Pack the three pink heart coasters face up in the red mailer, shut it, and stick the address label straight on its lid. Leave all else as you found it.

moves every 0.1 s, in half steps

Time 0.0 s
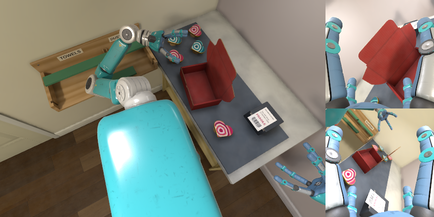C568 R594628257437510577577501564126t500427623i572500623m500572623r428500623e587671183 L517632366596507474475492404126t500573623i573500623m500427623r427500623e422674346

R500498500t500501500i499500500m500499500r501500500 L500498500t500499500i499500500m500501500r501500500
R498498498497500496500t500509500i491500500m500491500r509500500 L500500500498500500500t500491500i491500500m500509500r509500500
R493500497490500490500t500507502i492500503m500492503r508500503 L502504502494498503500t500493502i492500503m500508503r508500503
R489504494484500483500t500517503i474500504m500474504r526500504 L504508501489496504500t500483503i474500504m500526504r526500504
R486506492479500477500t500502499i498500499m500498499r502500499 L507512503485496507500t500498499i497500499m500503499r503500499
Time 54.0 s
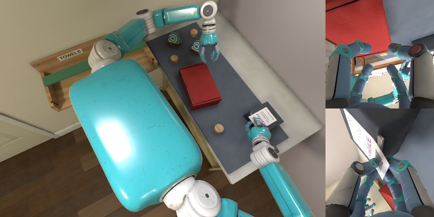C568 R606685303531556577407533514010t500491626i510500624m500514624r488500623e592626196 L555668379516580442573530561038t500526623i526500623m500474623r474500623e478645416

R500498502502508512500m500492499r505500500 Lm500499500
R500484502i499500499m500491499r506500500
R500462500m500490498r506500500
R491434496500502502500t500504498i496500498m500494497r503500499
R480414492499504504500t500507496i490500495m500491494r506500495
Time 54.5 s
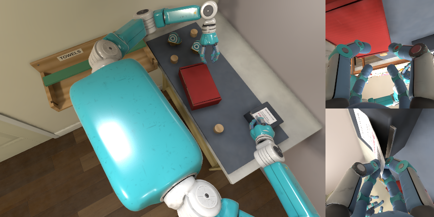C568 R606677303531557576405527518003t500493625i510500624m500509625r493500624e592621195 L556668379515580442573530561039t500527623i527500623m500474623r473500623e478645416

R464410501499506504500t500511494i485500492m500487492r511500492
R451418520497506505500t500510495i488500494m500489494r509500494
R439450544497506507500
R431478564498506509500m501491495e535502587
R426496573497508507500i489499494m501491495
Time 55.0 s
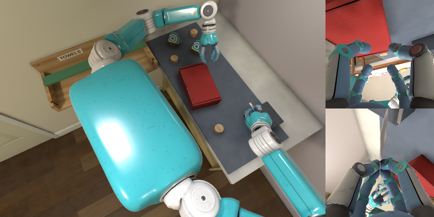C568 R594661309532560573405523523000t500494624i508500623m500508624r493500623e595612205 L555668379516580442573530561039t500527623i527500623m500474623r473500623e478645416

R425500575497508507500i489499494m501491495
R425500575497506507500
R426500573497506507500
R426502573497506507500t500510494i490499494m501491495
R425502575497508507500i490499494m501491495
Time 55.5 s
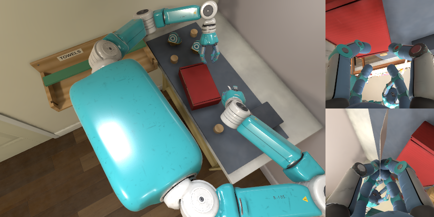C568 R572662332532565569406517529000t500494624i507500623m500508624r493500623e600618239 L555668379516580442573530561039t500527623i527500623m500474623r473500623e478645416

R424502574497508507500i490499494m501491495
R424500574499506506500i490498494m501492495
R424500574499506506500i490498495m501492496
R428500571497506507500i490498495m501492496
R438500561497506507500i490498495m502492496e452498580
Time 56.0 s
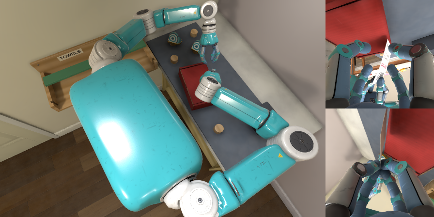C568 R553663353533569565407512535001t500494624i507500623m500508624r493500623e589621271 L555668379516580442573530561039t500527623i527500623m500474623r473500623e478645416

R455500543499504504500i490498495m502492496
R477498521i490498494m502492496
R493498503i490498494m502492496
Ri490498494m502492496
Ri490498495m502492496
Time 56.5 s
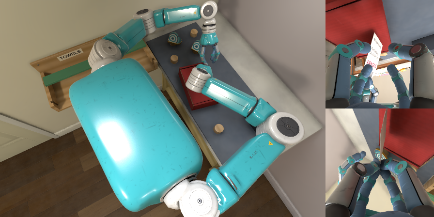C568 R547663359533570564407510537001t500494624i507500623m500508624r493500623e584620278 L555668379515580442573530561039t500527623i527500623m500474623r473500623e478645416

Rt500511494i490498495m502492496
Ri490498494m502492496
R504498501500502500500i489498494m502492496
R511500506496508499500i489498494m502492496
R511506506496508499500i489498494m502493496
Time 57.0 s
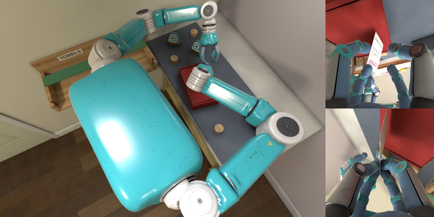C568 R548663359534570563408510538000t500494624i507500623m500508624r493500623e584620279 L555668379516580442573530561039t500527623i527500623m500474623r473500623e478645416

R507512505498504498500i489498494m502493496
R491520498i489498494m502493496
R474524493i489498494m502492496
R461530489i489498494m502492496 L498504490500496502500
R459536488i489497494m502493496 L501514471497490505500
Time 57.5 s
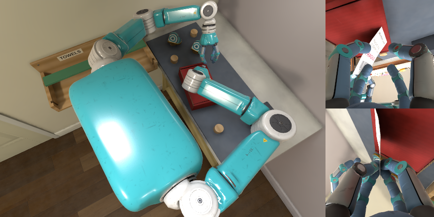C568 R545670359536571561409512540001t500494624i507500623m500508624r493500623e582624282 L555669379516580442572531562039t500527623i527500623m500474623r473500623e478645416

R463542489i489497494m502493496 L504526448494482509500
R474546493i489497494m502493496 L505538432490476514500e505540485
R485544495i489497494m502493497 L501544431490478512500e501544484
R491538496i489497494m502493497 L492544438493484507500e493540487
R496524499i489497494m502493497 L488538458497492505500
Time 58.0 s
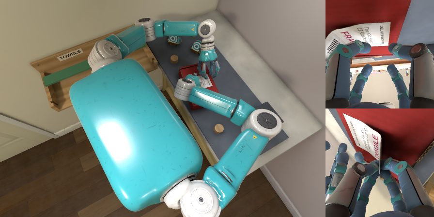C568 R539682357536571561409511540001t500494624i507500623m500508624r493500623e578632285 L556679363519577439557542570040t500527623i527500623m500474623r473500623e478654412

R498510498i489497494m502492496 L490536480
Ri489497494m502492496 L495524493
Ri490497494m502492496
Ri490497494m502492496
Ri490497494m502492496 Lt500503502
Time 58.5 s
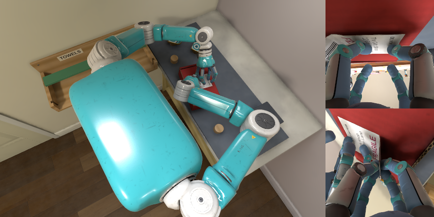C568 R538684357536571561409512540001t500494624i507500623m500508624r493500623e578633285 L555683360519577439556543571037t500524622i525500622m500474623r473500623e477657412

Ri490497494m502493496 L498508498500500500500t500504502i503500501
Ri490497495m502493497
Ri490497495m502493497 Lt500505502i504500501
Ri490497495m502492497 Lt500506502
Ri490497494m502492496 Li505500502
R502498500i490497494m502492496 Lt500507503
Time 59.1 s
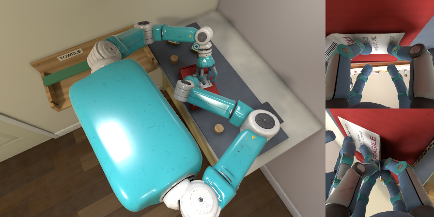C568 R538683357536571561409512540001t500494624i507500623m500508624r493500623e578633285 L555683360520577439556542571037t500524622i525500622m500474623r473500623e477657412

Ri490497495m502493496
Ri490497495m502493496 Lt500508503i506500502
Ri490497495m502493496 Lt500509503
Ri490497494m502493496
Rt500508495i492497496m501494497r507500496 Lt500510503i507500502
Rt500503499i497499499m500498499r502500499
Rt500499500i501500500m500501500r499500500 Lt500511503i508500502
Rt500498500i502500500m500502500r498500500
Rt500497500i504500500m500503500r497500500 Lt500512503
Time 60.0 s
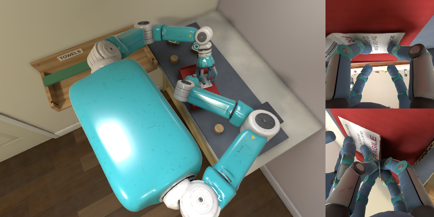C568 R539683357536571561409512540005t500492624i508500623m500510624r491500623e578633284 L555683360520577439556542571037t500524623i525500623m500474623r473500623e477657412

Rt500496500i505500500m500504500r496500500 Li508500502
Rt500491499i510500500m500506499r494500500 Li509500502
Rt500494499i511500501m500504499r496500500 Lt500513503
Rt500497499i511500501m500502500
Ri510500502 Lt500513503i509500502
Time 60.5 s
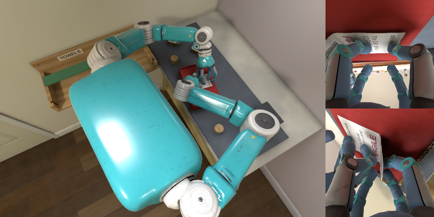C568 R538683357536571561409511540017t500485623i513500621m500515623r486500623e578633285 L555683360520577439556542571038t500525623i526500623m500474623r473500623e477657412

Ri510500502 Lt500514503i509500502
Ri510500503
Ri506500502m500499499 Li509500502
R498496498i496500500m500497498 Lt500514503i509500502
R496494499i494500500
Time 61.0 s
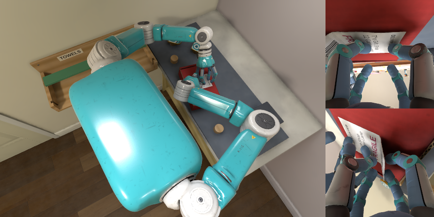C568 R539684357536571561409512541019t500485623i521500624m500517624r486500623e578633284 L554683360520577439556542571039t500526623i526500623m500474623r473500623e477657412

R491492498i494500500m500496498
R487488496m500496498 Lt500514503i509500502
R485486497m500498499
R485486497m500500501
R481484496499500504500m500501501
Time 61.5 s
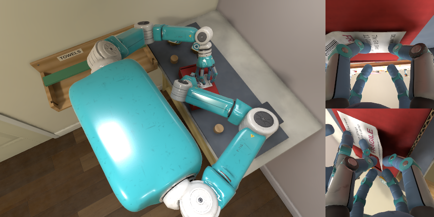C568 R535681356536571561409511540016t500485623i515500624m500514623r486500623e577632286 L554683359520577439556542571039t500526623i527500623m500474623r473500623e477657412

R478480492498500509500 L500508502
R477476486496500511500 L500500502
R477474476496500513500 L498488502
R483472454497496515500 L494476501t500511502
R491472432495492517500 L487468498t500506501i499500500
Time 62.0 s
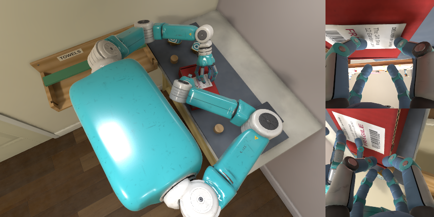C568 R529674348526577559408501538016t500485623i515500624m500514623r486500623e578631284 L554680360519577439556543571051t500538625i534500625m500474623r473500623e477656412

R510474423495488515500e550488442 L463474489502504498500t500495499i494500499
R525478420496488511500 L441488481503506495500t500490498i493500498
R539478425497488507500 L442506483501508494500t500490498
R548478430496490503500 L457520488501506496500i497500499
R553480435491490504500 L478526494500504498500
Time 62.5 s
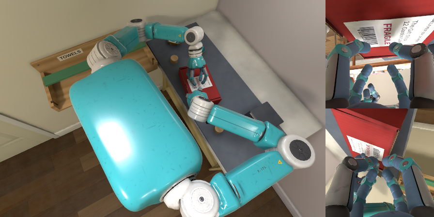C568 R538669327513581558404495528016t500485623i515500624m500514623r486500623e593627264 L542681356519577439561539569040t500528623i527500623m500474623r473500623e468657415

R552480441483490505500 L493524497
R542482453483492505500 L500518498
R530486466487494507500 L498512500
R515492481493496503500 L498508500
Li502500501
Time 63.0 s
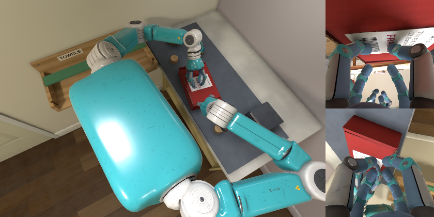C568 R547666317506587549403494523016t500485623i515500624m500514623r486500623e599621246 L542684356519577439562539568038t500525622i524500622m500474623r473500623e466659415

hold
Lt500502501i504500502
R500498500t500496500i504500500m500504500r496500500 L498502498t500507501i509500502m500496500r496500500
R506496497t500488500i512500500m500513500r487500500 L498480498t500518501i519500502m500487500r488500500
R511492492498500500500t500480500i520500500m500520500r479500500 L499454504t500528500i531500500m500480500r481500500
R516486487t500480500i521500500m500521500r479500500 L503432528502492502500t500520499i522500499m500484500
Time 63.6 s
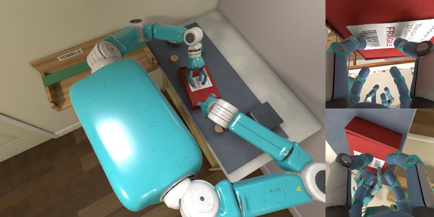C568 R548666317506587549403494523031t500477623i521500624m500521623r479500623e599621244 L541681356519577439561540568056t500536624i535500624m500466623r467500624e467657416

R519482484498500502500 L504426554503486506500t500507500i508500499
R523482483 L507434578504480509500t500498500i499500500
R523484483498498500500 L506448586504478509500
R518486486 L506458576503482507500
R510488490 L505468556503488507500
